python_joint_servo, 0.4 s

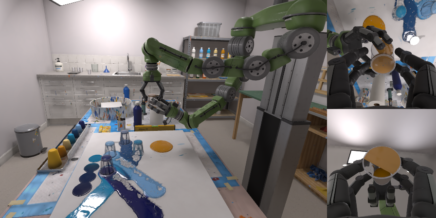R joints -25 -15 48 37 15 65 -147, 625 -67 302, 88 -8 46, 12 99 -6, 45, tips 18 -30 146, 18 31 146, -18 30 146, -18 -28 146. L joints -24 54 22 35 127 145 -39, 624 -67 322, -5 -6 -100, 99 -12 -4, 52, tips 19 34 146, 18 -34 146, -18 -34 146, -18 34 146. Torso joints 783. Base. Camera 716 854 559, -16 -94 -31, -99 15 3
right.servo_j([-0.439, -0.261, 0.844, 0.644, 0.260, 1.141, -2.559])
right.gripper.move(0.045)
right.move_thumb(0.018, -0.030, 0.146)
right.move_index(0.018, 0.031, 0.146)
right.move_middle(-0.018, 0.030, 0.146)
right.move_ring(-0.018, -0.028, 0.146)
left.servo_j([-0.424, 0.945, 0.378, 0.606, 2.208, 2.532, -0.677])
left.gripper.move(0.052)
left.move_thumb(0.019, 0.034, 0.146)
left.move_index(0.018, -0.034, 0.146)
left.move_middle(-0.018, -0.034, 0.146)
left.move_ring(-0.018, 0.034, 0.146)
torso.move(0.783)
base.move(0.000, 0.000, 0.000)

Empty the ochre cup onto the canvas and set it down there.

right.gripper.move(0.030)
right.move_thumb(0.018, -0.020, 0.144)
right.move_index(0.018, 0.017, 0.143)
right.move_middle(-0.018, 0.016, 0.143)
right.move_ring(-0.018, -0.016, 0.143)
left.gripper.move(0.042)
left.move_thumb(0.019, 0.029, 0.146)
left.move_index(0.018, -0.029, 0.146)
left.move_middle(-0.018, -0.029, 0.146)
left.move_ring(-0.018, 0.029, 0.146)
